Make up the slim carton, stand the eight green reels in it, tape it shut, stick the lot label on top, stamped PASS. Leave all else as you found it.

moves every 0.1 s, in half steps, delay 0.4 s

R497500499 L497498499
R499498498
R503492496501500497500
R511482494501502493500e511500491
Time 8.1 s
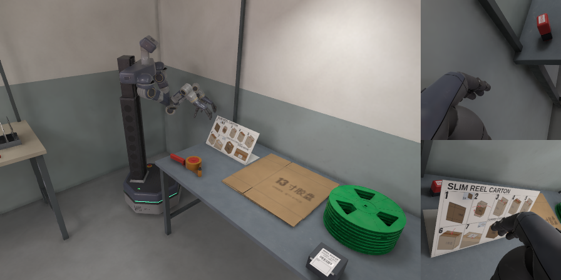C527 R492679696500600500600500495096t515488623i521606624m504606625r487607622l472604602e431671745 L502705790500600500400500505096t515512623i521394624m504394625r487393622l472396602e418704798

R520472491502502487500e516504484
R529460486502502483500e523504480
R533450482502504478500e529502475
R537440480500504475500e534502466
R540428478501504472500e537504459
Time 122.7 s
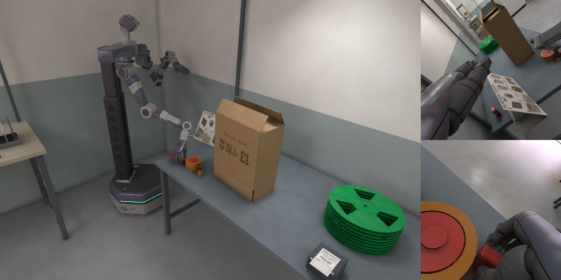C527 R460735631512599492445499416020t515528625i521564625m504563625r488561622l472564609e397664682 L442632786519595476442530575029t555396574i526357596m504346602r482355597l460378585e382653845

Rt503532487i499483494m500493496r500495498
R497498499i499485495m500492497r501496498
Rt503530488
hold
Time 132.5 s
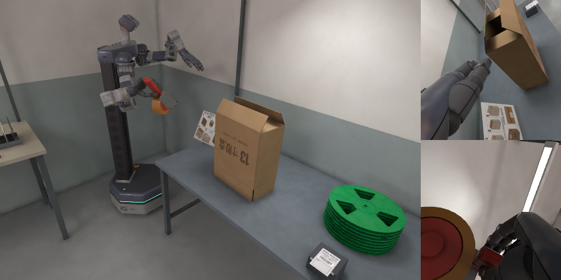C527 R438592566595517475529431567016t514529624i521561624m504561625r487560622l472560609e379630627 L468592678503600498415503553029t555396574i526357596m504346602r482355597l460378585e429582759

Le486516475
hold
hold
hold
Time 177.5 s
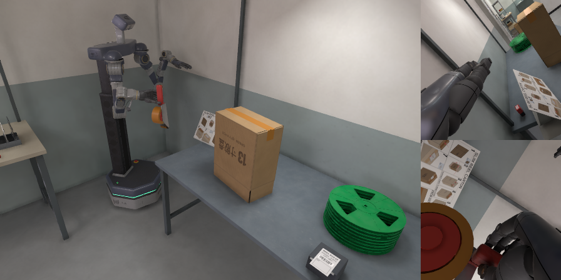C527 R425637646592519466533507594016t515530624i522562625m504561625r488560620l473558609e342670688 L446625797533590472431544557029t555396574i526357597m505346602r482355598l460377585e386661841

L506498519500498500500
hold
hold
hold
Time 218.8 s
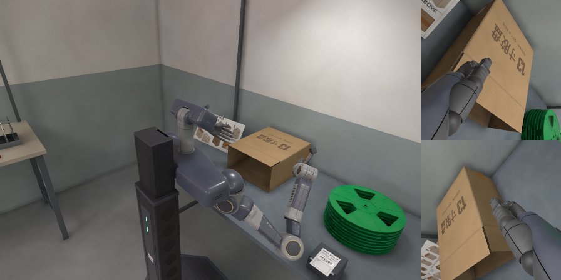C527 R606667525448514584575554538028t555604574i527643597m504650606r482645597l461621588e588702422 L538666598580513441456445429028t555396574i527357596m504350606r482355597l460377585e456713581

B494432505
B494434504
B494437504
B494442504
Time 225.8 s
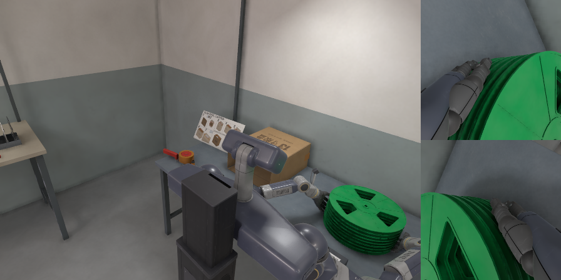C527 R709718467462520590568573512030t555604574i527643597m505655601r483646596l460622586e642698379 L672718509586520453481427434031t555396574i527356596m505344598r484353595l460376584e547707503

R460500515502496508500i500500501m498499499r498496505l500499499 L471500498493502499500
R444498519m498498502l500500499 L456498504491502500500m499502504r495503503
R430498522501496511500m498497503r496494507 L443498509491502500500m499503504r494502503
R423498526500496512500i499498502m498497505l499499501 L436498512492504502500m499503505
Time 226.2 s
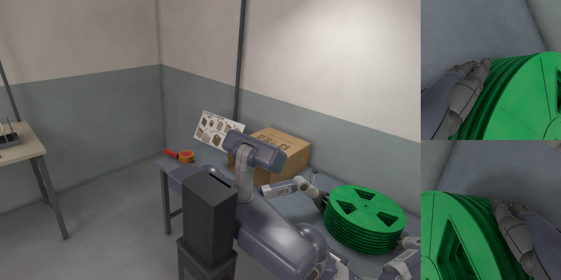C527 R709718467462520590568572512031t555604574i527644596m505657596r483648593l460623583e641698378 L671718509586520453480428434030t555396574i527356596m504347599r484355597l460377585e547707503

R420498528500494512500i498497503m498496506r496493508l499499502 L432498513490504503500e453520510
R418498529501494511500i498498502m498496506r496492509l500499503 L432500513490502503500m499502503r495502501
R418498529501496511500m498495506e484518491 L431500511492502502500m499504504r495503502
R417498527500494512500i499498502m498495507r497492509 L431500511492504502500m499504504r495502501
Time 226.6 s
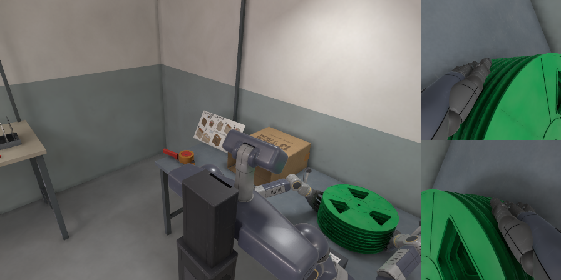C527 R699718470462521590567574511032t555604574i528645595m504657594r484649592l460624581e638703375 L661718512585520452481426436030t555396574i527356597m504346600r483355598l460377585e540712504

R415498528500494512500m498495507r497491510l501499502 L432498510490504503500
R416498530501494511500m498494508l501498502 L432498510490504503500m499503504
R416498530501494511500r498491510l501498503 L432498510490504503500r496501500
R415498528500494512500m499495507r498490511 L431498508m500503504r496501500
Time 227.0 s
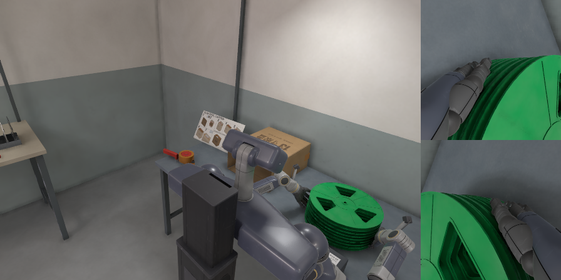C527 R683718474461523589564576509032t555604574i527644596m504657596r482648593l459624583e633708371 L645718517585521451483424438029t555396574i527356597m504347602r482356599l460377585e527718505

R413498525501494513500i500499502m499495507r498490511l501498503 L432498505491504500500r496501499e460514494
R414498522502494512500m499494508r498489511l501498503e488516502 L433498503489504501500m500503503r497501499
R417496519501496511500i500499501m499492510r498489512l501498503e487514501 L436498499489504501500m499503503r497501498
R423496517m500491510r498489511e484516504 L443498495m499503503r497500498
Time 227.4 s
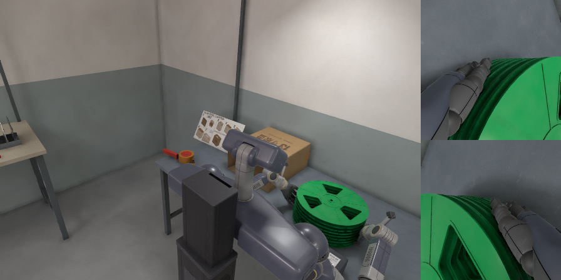C527 R670718478460524588563578508031t555604574i526643597m504656598r482647595l460623584e631711370 L632717521584523450485422440030t555396574i527356597m504347602r481356599l460377585e520721505

R434496513505496509500m500493508r499489511e484516504 L450500493493504499500r496500497
R447496511i500501499m501494507r500490510l501500500 L463500491m499505506r496500497
R459496509m501494507l500501499 L478500489m499506507r497501500
R472498506i500501499m502494506l500502498 L489500488m499507508r497501501
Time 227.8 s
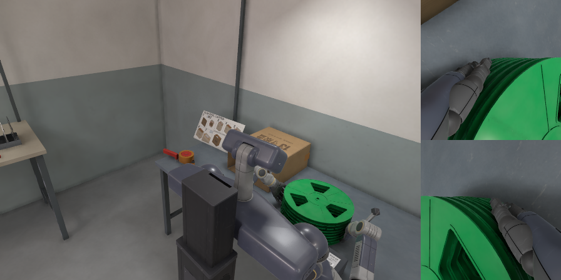C527 R655717481458525587560580506030t555604574i526642598m503655600r481645597l460622586e628714370 L617717523583523449487420442030t555396574i527356597m504345600r482354596l460377585e512724503

Rm501493508r500491509 L496500489i499501501m499508509r497501503
R484496509m501493507r500491508 Lm499509509
Rm501494506 L500500488m499509510r497502503l500502502
Rm501493507 Li499501500m499509510
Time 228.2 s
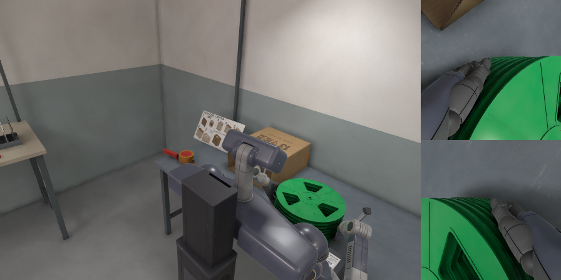C527 R648717481458524587559581506030t555604574i526643597m503654601r481644598l461622587e626716369 L610717524583524449487419442031t555396574i527355596m505344598r481354594l460376584e507726500

Rm501492507 Li499501500r497502502
Rm501492508r500492508 Li499501501m499509510r497500500 B499501500
Rm501492508 Li499502502m499510510l500501502 B498502500
Rm501491509 Li500500501 B497503500
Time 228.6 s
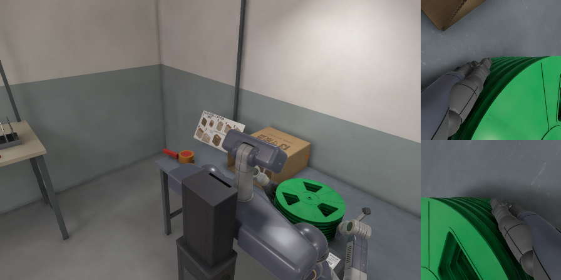C527 R648718481458524587559581506030t555604574i526643597m504654601r482644598l461623585e625717369 L609717524582524449488420442030t555396574i527356596m505345600r482355596l460377585e507726500

Rr500491509 Li500501501m498510511r497500501l500501501 B496503500
Li500500501l500502502 B496504500
Rm501490510 Lm498510511r497501502 B495505500
Lr497502503l500501500 B494506500
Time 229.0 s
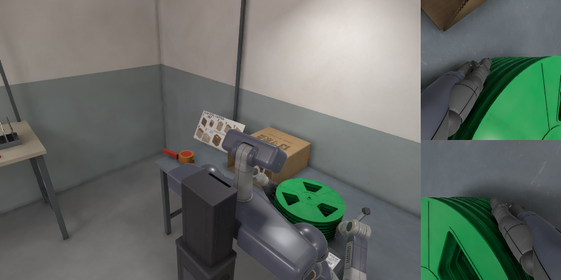C527 R647718481458524587559581506030t555604574i526643597m504654601r482644598l461623585e625717369 L608717524582524449488420442030t555396574i526357597m505345600r482355596l460377586e506726500

Lm499511511l500500499 B493506500
Rm501490511 Li500500499r497501501 B493507500
B493507500
Li500500499m498510509r497502502 B493507500
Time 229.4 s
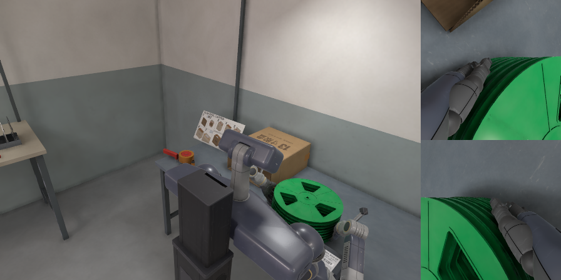C527 R644718481458525587559581506030t555604574i526643597m504654601r483644598l461623585e621717369 L605717524582524449488420442030t555396574i526357597m505346601r483355597l460378586e503726500

Lm498510509 B493507500
Rr499492509 Lr497502502 B493507500
Lm499510509r496501500 B493507500
Lm499510510r496501500 B493507500
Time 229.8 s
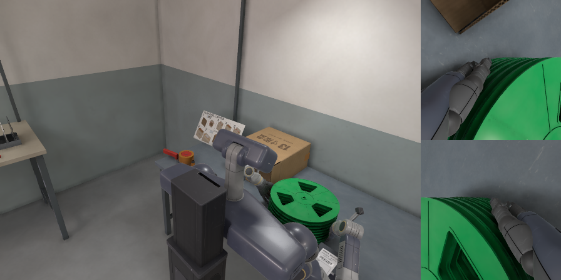C527 R639718481458525587559581505030t555604574i526643597m505654601r483644598l461623585e617717370 L601718524582525449488419442029t555396574i526357597m505347602r483355598l460378585e498726500

Rr499492508 Lm499510510 B493506500
Rr499491509 Lr496501499 B494505500
Lr496501499 B495505500
Rr499492508 Lm499509509r497501498 B496505500
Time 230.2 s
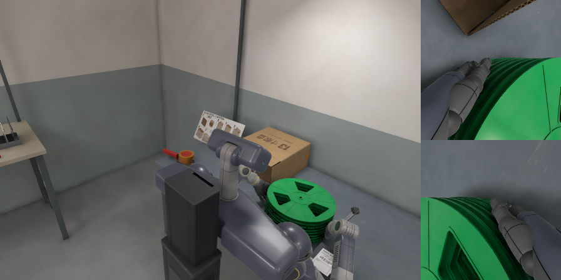C527 R635718482458525587559581505030t555604574i526643597m505654601r483645598l461623585e613717370 L596718525582525449488419442029t555396574i526357597m504348602r482355598l460378585e494726500

Lr497500497 B496504500
Lm500509509r496499496 B497503500
Lr496500498
Rr499493507 Lr496500498l500501501 B499501500
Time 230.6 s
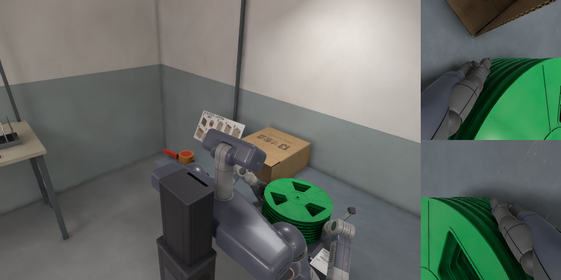C527 R632718482458525587559581505030t555604574i526643597m505654601r483645598l461623585e610717370 L593718525582525449488419442029t555396574i526357597m504347603r482355598l460378585e492726500

Rr499493507 Lr496500498l500501501
Rm501490509 Lm500511511r497500500 B499501500
Lm500511512l500500501 B498502500
Rm501489509r499494506 Li500500501 B497503500
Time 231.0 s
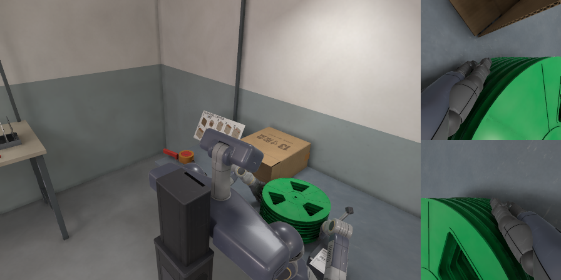C527 R630718482458525587559581505030t555604574i526643597m504654602r482644598l461623585e608717370 L592718525582524449488419442030t555396574i526357596m504346601r482356595l460378585e490726500

Lr497499501 B496503500
Rm501488511 Ll500499500 B495504500
Rm501489511 Lm500512512r497500501 B494505500
Lm499512512 B494506500
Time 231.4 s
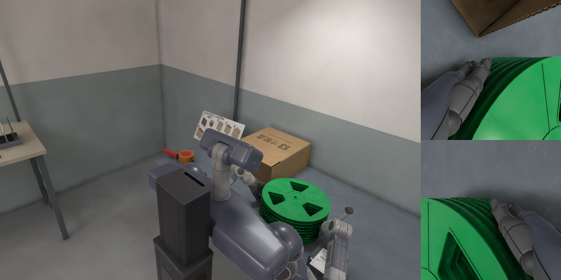C527 R629718482458525587559581505030t555604574i526643597m504653602r482644598l461623585e607717370 L591718525582524449488419442030t555396574i527356596m504345601r482356595l460377585e488726500

Lr497501501 B494507500
Rr498494506 B493507500
Lr497500501 B493507500
Rm502488512 Lr497500501 B493507500
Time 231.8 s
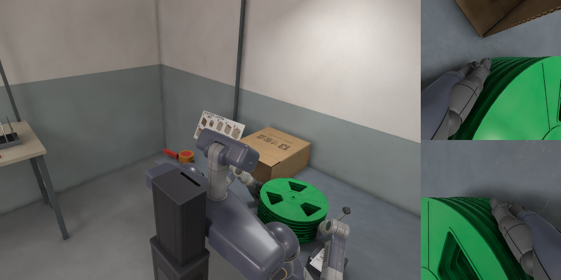C527 R626718482458525587559581506030t555604574i526643597m504653601r483644598l461623585e604717370 L587717524582524449488419442030t555396574i527356597m505346601r482355597l460377585e485726500

B493507500
R484496509m502488512 Lr497500500 B492507500
Lr496500500 B493507500
Rm502488512 Lm498512511 B493506500
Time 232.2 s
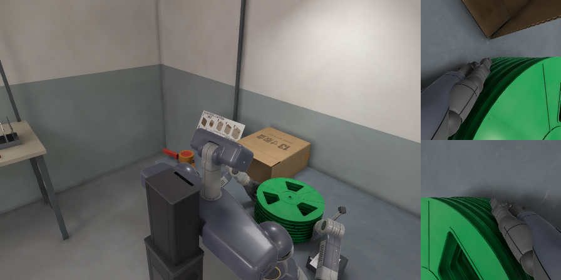C527 R622718482458525587559581505030t555604574i526643597m504654601r482645598l461623585e599717370 L583717525582524449488419442030t555396574i527356597m505346601r483355597l460377585e481726500

B494506500
Rm502488513r498495506 B494505500
Lr496500499 B495505500
B496504500
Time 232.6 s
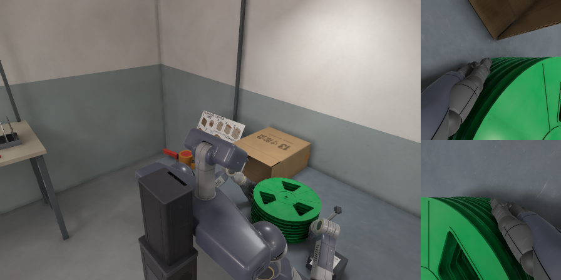C527 R617718482458525587559581505030t555604574i526643597m504654601r482645598l461623585e595717370 L579717525582524449488419442030t555396574i527356597m505346601r483355597l460377585e477726500

Lm499512512r496500500 B497503500
Rr498493507 Lr496500500
B499501500
Rr498493506
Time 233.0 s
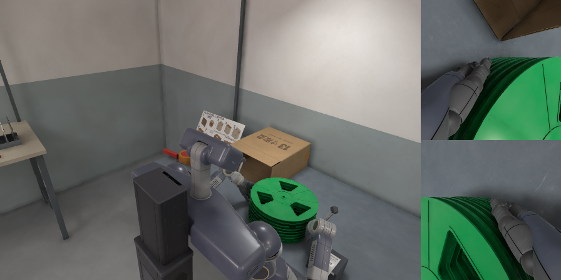C527 R614718482458525587559581506030t555604574i526643597m505654601r483645597l461623585e592717370 L576717525582524449488419442030t555396574i527356597m504346601r483355597l460377585e473726501

Rm501487512r498495505 B499501500
Rr498495505 B498502501
Lm500513512 B497503500
Rm501488512 Lr495500500 B496504500
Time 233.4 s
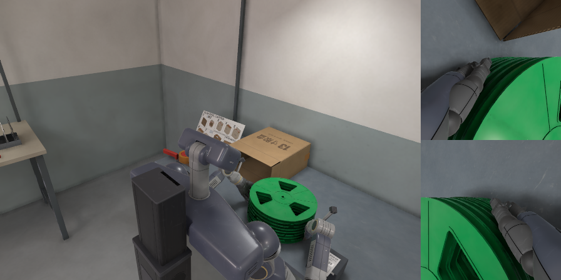C527 R614718482458525587559581505030t555604574i526643597m505654602r483644598l461623585e591717370 L575717525582524449488419442030t555396574i527356597m504346601r483355597l460377585e473726501

B496504500
Rr497495505 B495505500
Rm501487512 B494506500
Lm500513512 B493506500
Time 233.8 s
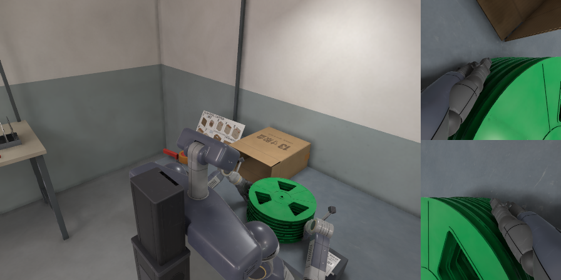C527 R612718482458525587559581505030t555604574i526643597m504654601r483645597l461623585e589717370 L573717525582524449488419442029t555396574i527357597m504347602r483355598l460377585e471726501

Lr495499499 B493506500
B493507500
Rm502487513 Lr495499498 B493507500
Lr495499498 B493507500
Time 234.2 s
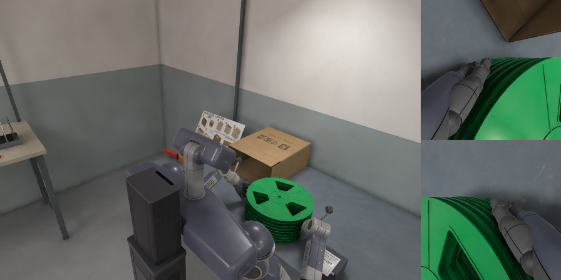C527 R609718482458525587559581505030t555604574i526643597m504654601r483645597l461623585e587717370 L570717525582524449488419442029t555396574i527357597m504347602r483355598l460377585e469726501

Lr495500499 B493507500
Rm502486513 Lm500512512r495499498 B493507500
B493507500
Rm502486514 B494506500
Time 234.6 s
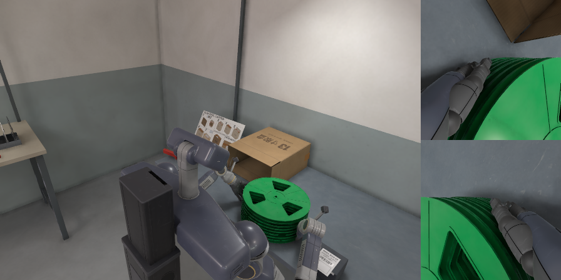C527 R604718482458525587559581505030t555604574i526643597m504654601r482645597l461623585e582717370 L565717525582524449488419442029t555396574i527356597m504347602r482355598l460377585e463726501

Rm502486514r497495506 Lr495499497 B494505500
Lm501511511r495499497 B495505500
Rm502485514 Lr495499496 B496504500
Lr495499496 B497503500
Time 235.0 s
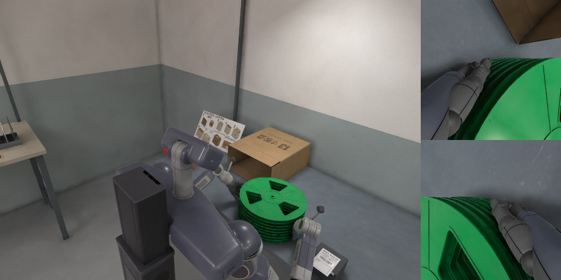C527 R600718483458525587559581505030t555604574i526643597m504654601r482645597l461623585e577717371 L561717525582525449488419442029t555396574i527356597m504347603r482355598l460377585e459726501

Rm502485514r497495505 Lm500511511r496499496 B497502500
Rm502485514 Lm500511510r496498495
Lm500510510r495498494 B499501500
Rr497495505 Lr495497494 B499502500
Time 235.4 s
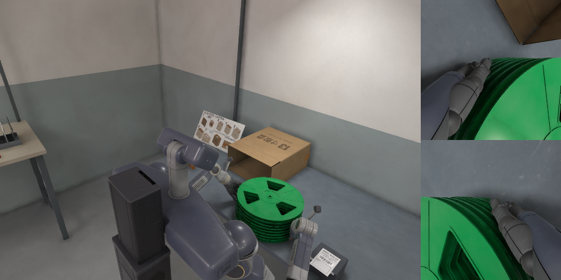C527 R597718483458525587559581505030t555604574i526643597m504654601r482645597l461623585e575717371 L558717525582525449488419442029t555396574i527357597m505347603r482355598l460377585e456726501

Lm500512511r495497492 B497503500
Lm500512512r495498494 B496504500
Lr495498495 B494506500
Li500501500m500513513 B493507500
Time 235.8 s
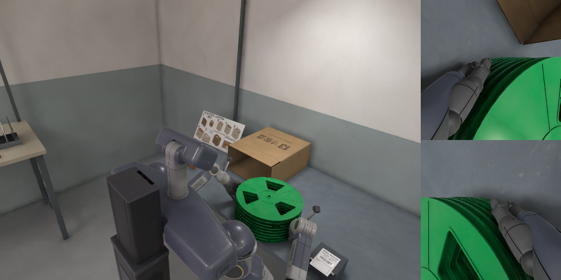C527 R596718483458525587559581505030t555604574i526643597m504653602r482644598l461623585e574717371 L558717525582525449488419442030t555396574i527356597m504345601r482354595l460377585e456726501

Lr496498498l500499499 B493506500
Li500500499m500514514 B495505500
Rr498496504 Li500501501r497498499l499500500 B496504500
Li500499500m500515514r497498499l500500499
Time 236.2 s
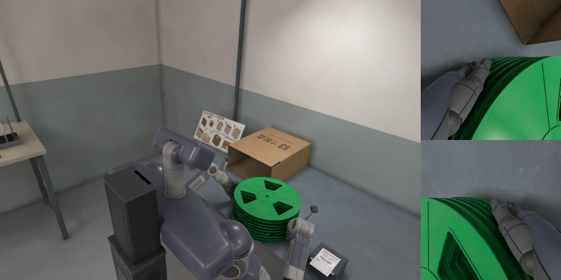C527 R593718483458525587559581505030t555604574i526643597m504653602r482644598l461623585e571717371 L554717525582524449488419442030t555396574i527356596m505345600r481355593l460377585e452726501

Rr498497503 Li500500501m500515515r497498499
B500501500
Lm500515515r497498499l500500499 B500503500
B500504500
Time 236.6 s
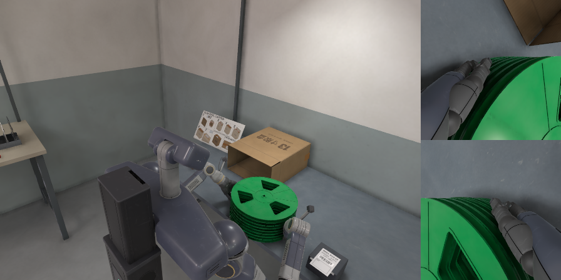C527 R590718483458525587559581505030t555604574i526643597m504653602r482644598l461623585e568717371 L552717525583524449488419442030t555396574i527356596m505345600r482355595l460376584e450726501

Lm500515514r497499499 B501506500
Lr497499499 B500507501
Lr497499499 B500508501
Lm500514513r497498499l499498497 B500509500
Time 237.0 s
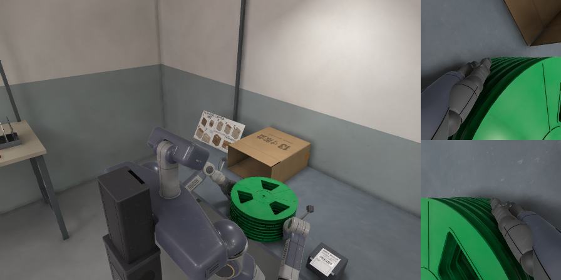C527 R590718483458525587559581505030t555604574i526643597m504653602r482645598l461623585e568717372 L551717526582524449488419442030t555396574i527356597m505346602r482356597l460378587e449726502

B501510499
Lm500514512r497496496l500498497 B500510500
Lm500513512r498499498 B500510500
Lm501513512r498500499 B500510500
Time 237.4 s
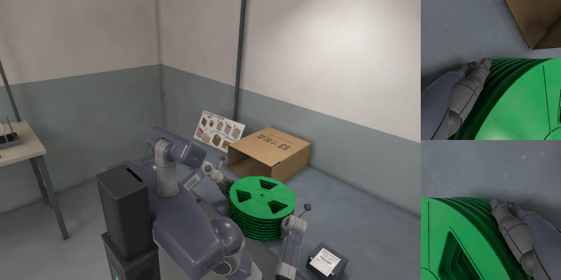C527 R588718486458525587559581505030t555604574i526643597m504654602r482645597l461623585e565716374 L549717529583524449489419443029t555396574i527356597m504347603r482357599l460379587e447726505

Rm503485514 Lr498501500 B500510500
Lm501512511r498496495 B500509500
Lm501511510r498495493 B501509500
Lm501510509 B501508500
